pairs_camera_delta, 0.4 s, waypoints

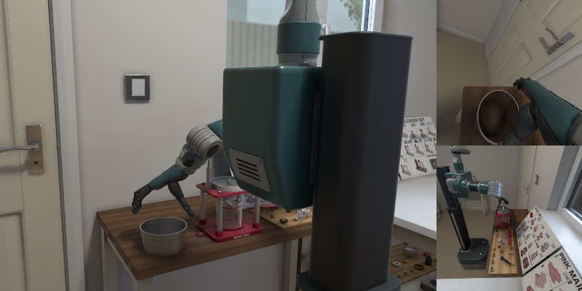R -145 181 978, -2 99 17, -99 -4 13, 96, tips 15 -28 113, 21 122 113, 4 124 114, -13 124 110, -29 120 89. Base. Camera 445, 2 -98 -18

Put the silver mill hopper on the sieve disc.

position x=+1 y=+11 z=+2 rotation rx=+0.1 ry=+0.0 rz=+0.2 thumb thumb_x=+0 thumb_y=-1 thumb_z=-1 index index_x=+0 index_y=+1 index_z=+0 middle middle_x=+0 middle_y=+0 middle_z=+0 ring ring_x=+0 ring_y=+0 ring_z=+0 little little_x=+0 little_y=+0 little_z=+0 | base forward=+0 left=+0 turn_left=+0.0
